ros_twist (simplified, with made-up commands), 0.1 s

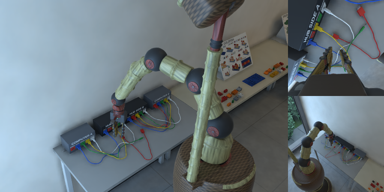R 596 206 86, 1 1 -100, -79 -62 -1, 27. Base. Camera -592 879 1423, 65 -46 -61, -57 -82 3

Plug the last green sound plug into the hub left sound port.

twist: {linear: {x: -0.047, y: -0.150, z: 0.001}, angular: {x: -0.01, y: 0.03, z: -0.71}}
gripper: {position: 0.027}
cmd_vel: {linear: {x: 0.000, y: 0.000}, angular: {z: 0.00}}
